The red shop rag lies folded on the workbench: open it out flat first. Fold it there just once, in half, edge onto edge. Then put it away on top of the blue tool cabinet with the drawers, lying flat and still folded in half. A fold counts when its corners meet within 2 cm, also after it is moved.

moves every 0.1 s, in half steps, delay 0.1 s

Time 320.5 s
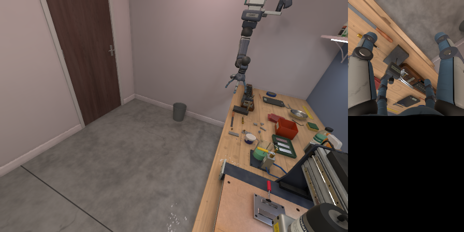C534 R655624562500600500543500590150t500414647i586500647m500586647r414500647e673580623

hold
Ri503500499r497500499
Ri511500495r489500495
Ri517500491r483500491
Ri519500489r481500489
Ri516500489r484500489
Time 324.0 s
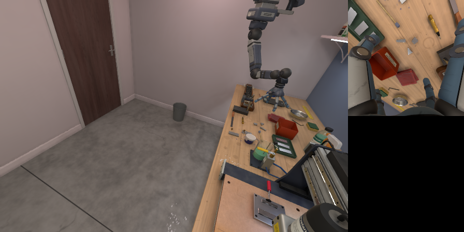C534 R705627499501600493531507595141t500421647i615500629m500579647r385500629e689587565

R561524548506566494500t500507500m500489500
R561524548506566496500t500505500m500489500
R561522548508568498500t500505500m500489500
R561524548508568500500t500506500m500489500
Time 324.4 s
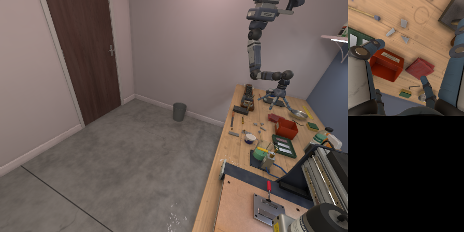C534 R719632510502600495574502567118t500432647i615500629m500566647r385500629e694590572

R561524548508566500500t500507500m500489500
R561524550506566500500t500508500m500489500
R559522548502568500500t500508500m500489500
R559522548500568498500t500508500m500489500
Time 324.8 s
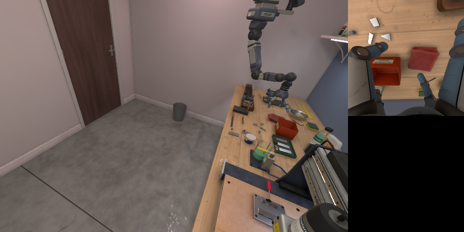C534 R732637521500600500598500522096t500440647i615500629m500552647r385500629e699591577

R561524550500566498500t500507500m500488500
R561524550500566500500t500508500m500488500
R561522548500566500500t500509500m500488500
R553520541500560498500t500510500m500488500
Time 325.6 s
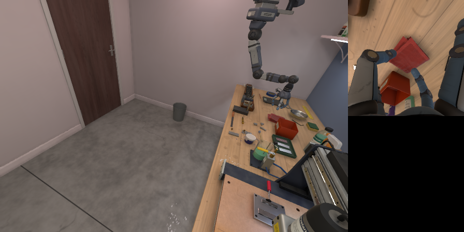C534 R755646539500600500579500439050t500463647i615500629m500529647r385500629e707592585

Rt500506498i498500502m500488496r502500502
Rt500501500i500500501m500499500r500500501
Rt500503501m500502501
hold
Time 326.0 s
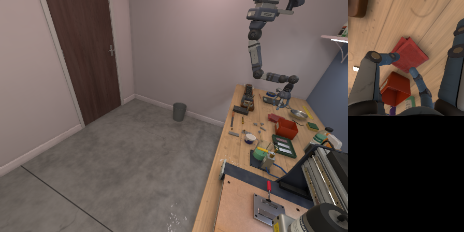C534 R755646539500600500579500439035t500471645i614500630m500522645r386500630e707592585

R500510500t500503499m500496498e500510500
R500526500t500501500i501500499m500501500r499500499e500526500
R500540500e498538500
R500548500t500500501e498542502
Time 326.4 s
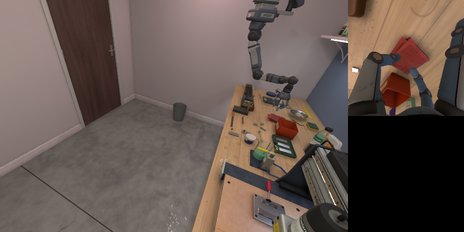C534 R755649539500600500579500439035t500473646i613500630m500524645r387500630e707594585

R500550500i502500498r498500498e498542502
R500544500e498542500
R500536500e500542500
R500526500e500540500
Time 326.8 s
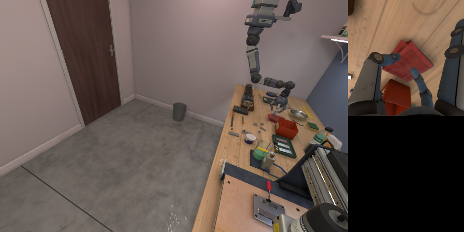C534 R755660539500600500579500439038t500473647i613500631m500526646r387500631e706603585

R500512500e500522500
hold
hold
hold
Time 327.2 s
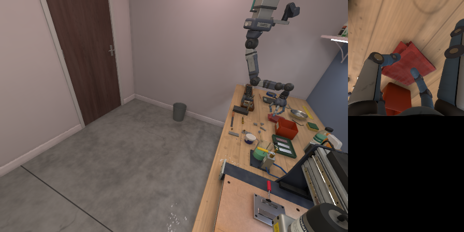C534 R755663539500600500579500439038t500473647i613500631m500526646r387500631e707609585

hold
R492514494500502500500
R486526490
R488530494
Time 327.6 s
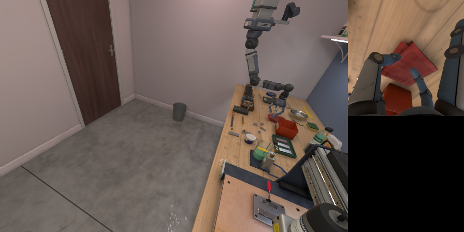C534 R754665538500600500578500438038t500473647i613500631m500526646r387500631e706609584

R496530498
R498528500
R500524500
R500514500
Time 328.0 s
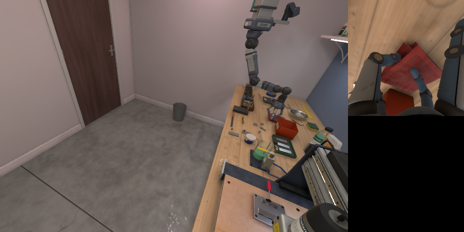C534 R753672538500600500579500438038t500473647i613500631m500526646r387500631e705609585

hold
Rm500501501
hold
Rt500502500i502500498m500500501r498500498
Rt500505500m500496500
Rt500505500
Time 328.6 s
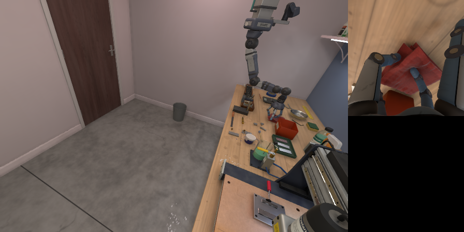C534 R753672538500600500579500438036t500474647i613500631m500526646r387500631e705609585

Rt500505500m500495500
Rt500505500m500495500
Rt500505500m500495500
Rt500505500m500495500
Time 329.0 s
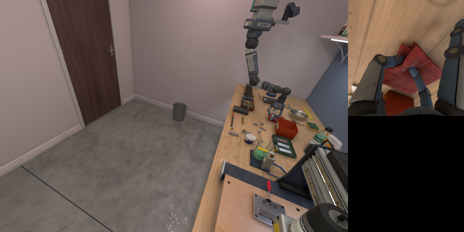C534 R753672537500600500579500438025t500480647i612500631m500521647r388500631e705609585

Rt500506500m500495500
Rt500506500m500494500
Rt500506499m500494499
Rt500506499m500493499
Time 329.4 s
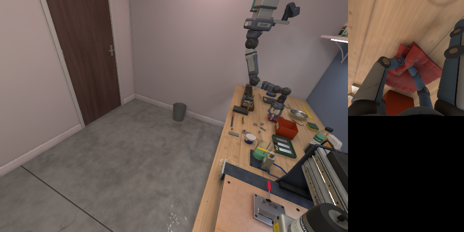C534 R753672537500600500579500438015t500487647i612500631m500517648r388500631e705609585

Rt500506499m500493499
Rt500505500m500493499
Rt500506500m500497499
Rt500506499
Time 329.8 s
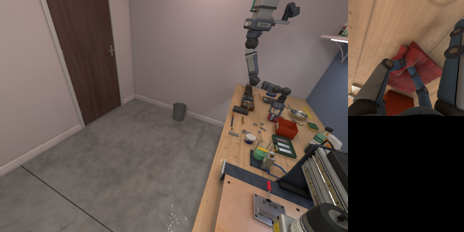C534 R753672537500600500579500438007t500491648i612500631m500514648r388500631e705609585

Rt500507499
Rt500504498i502500498m500493497r498500498
Rt500507496i500500499m500487495r500500499
Rt500510493i497500503m500482491r503500503
Ri494500505m500482491r506500504
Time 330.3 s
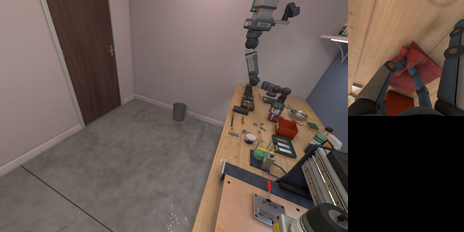C534 R753672537500600500579500438004t500494648i612500632m500515648r388500632e705609585

Rt500510494i494500505r506500505
Ri494500504r507500505
Ri495500503r507500504
Ri496500503r506500504
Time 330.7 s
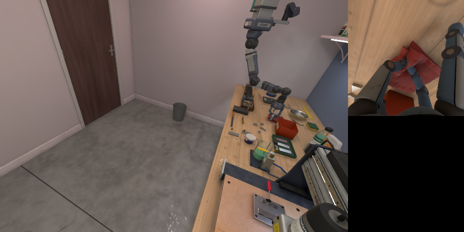C534 R753672537500600500579500438003t500495647i604500638m500514648r396500638e705609585

Ri494500504r505500503
Rr506500503
Ri499500501r504500502
Ri500500499r503500502
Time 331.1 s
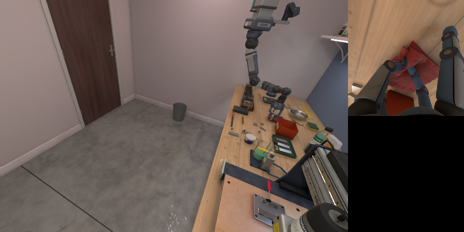C534 R753672537500600500579500438003t500495647i598500642m500514648r403500642e705609585

Rr504500502
R500498500i499500500r503500501
R504482498i495500503r501500500
R510462492i494500503r501500500
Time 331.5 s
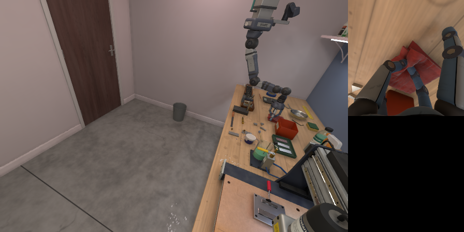C534 R753672537500600500579500438003t500495647i597500641m500514648r408500645e705609585

R514448488r502500501
R514444488
R512450490i497500501
R510460492
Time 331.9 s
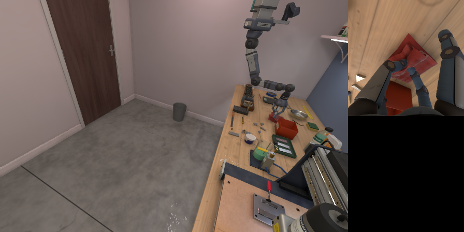C534 R755662536500600500578500438003t500495647i592500644m500513648r410500645e708607582

R506480496
hold
R500500500
hold
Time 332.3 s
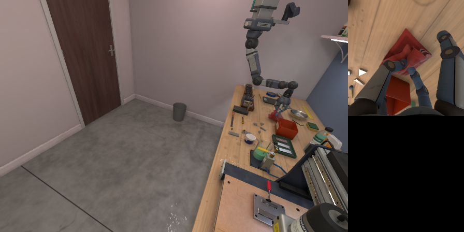C534 R757657535500600500579500438003t500495647i589500645m500513648r410500645e710606580

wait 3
R502496498m500485493
R504492496t500508496m500487494
R506490496t500507497i502500499m500489495r498500499
R504492496t500506497i505500498m500490495r496500498
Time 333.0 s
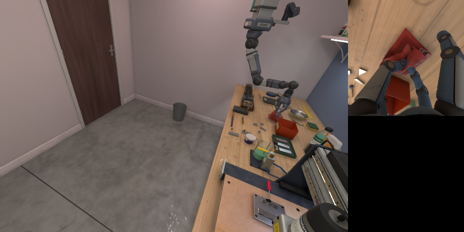C534 R757656534500600500579500438003t500494647i589500645m500513648r410500645e710605580

R504492496i507500497m500491496r493500496
R504490496t500505497i508500496r492500496
Ri507500496m500492496r492500496
Ri506500496r494500496
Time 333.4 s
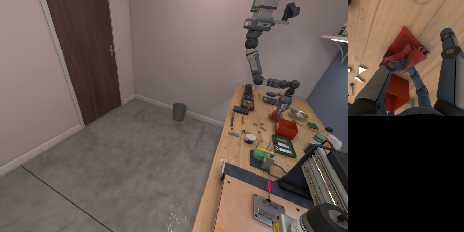C534 R758654533500600500579500438003t500494647i596500642m500514648r404500642e711604579

Rt500505498i505500497r495500497
Ri505500497m500493497r496500497
hold
Ri503500498r498500498
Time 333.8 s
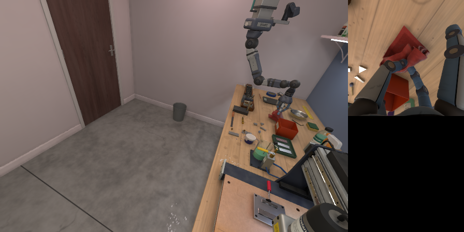C534 R758654533500600500579500438004t500494648i604500638m500514648r396500638e711604579

R500502500t500504498r498500499
R496508504i502500498m500493497r497500498
R492516506i502500498
R492520506t500503498i503500498m500494497r498500498
R492520506r498500498
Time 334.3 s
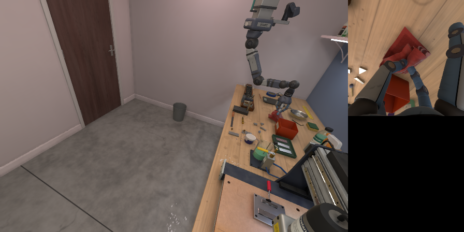C534 R757655534500600500579500438004t500494648i606500636m500514648r393500636e710605580

R492520508i502500499r498500498
R492520506i501500499r498500499
R496512502i501500499r498500499
hold
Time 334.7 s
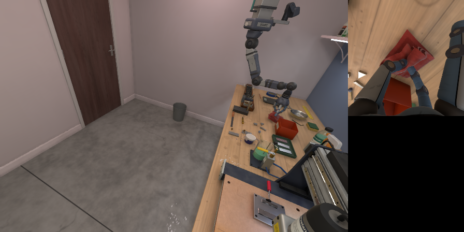C534 R756660535500600500579500438004t500494647i609500634m500514648r391500633e708607582

hold
Ri501500499
Rm500495498
Rt500501499i502500499r499500499
Rt500498499i503500498m500496498r497500497
Rt500495499i504500497m500497499r496500496
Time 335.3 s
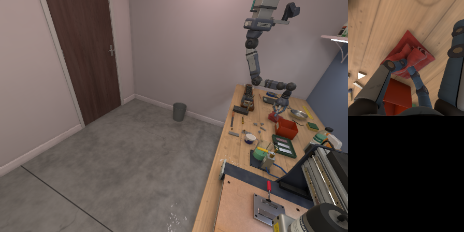C534 R756660535500600500579500438005t500493648i612500632m500514648r390500633e708607582

hold
Rt500497499m500498499
hold
Rt500501500
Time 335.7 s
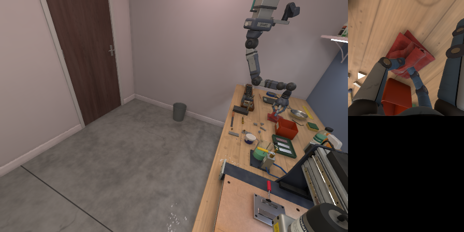C534 R756660535500600500579500438008t500488646i614500630m500511647r386500629e708607582

Rt500501500
hold
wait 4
Rt500503500m500496500
Rt500505500m500495500
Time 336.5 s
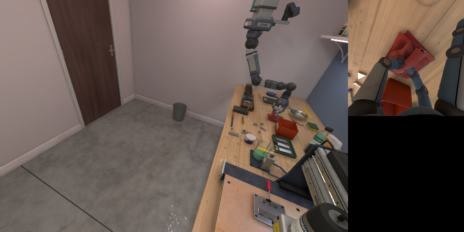C534 R756660535500600500579500438007t500489647i614500630m500511647r386500629e708607582

Rt500505500m500494500
Rt500506499m500493499
Rt500507499m500490500
Rt500505498m500492497
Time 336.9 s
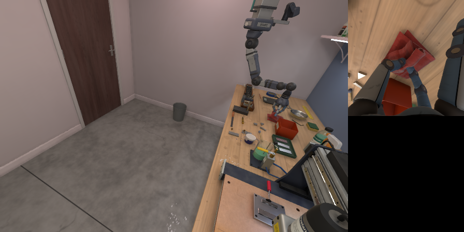C534 R756660535500600500579500438003t500491648i614500630m500510649r386500629e708607582

Rt500510495i499500501m500486492r501500501
Rt500515492i495500504m500481488r503500503
Ri492500507m500479488r506500505
Rt500514493r506500505
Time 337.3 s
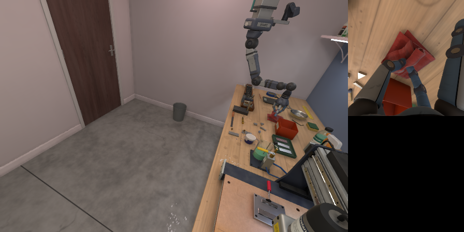C534 R756660535500600500579500438001t500492648i611500632m500509650r387500630e708607582

Ri494500505r506500505
Ri494500505r506500505
R502494498r507500504
R508480494r507500504
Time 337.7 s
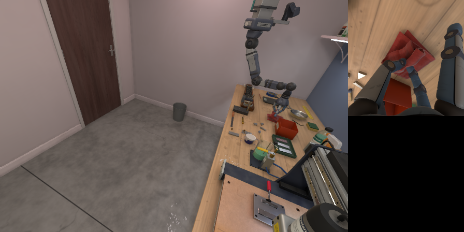C534 R756660535500600500579500438001t500492648i603500638m500510650r395500637e708607582

R512472490i497500502r507500504
R514472490i497500502r507500504
R510480492
Rr506500503
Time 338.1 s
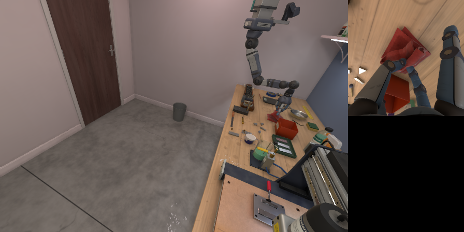C534 R758655533500600500579500438001t500492648i600500641m500510650r404500641e711605580

R500498500r505500503
Rr505500503
hold
hold
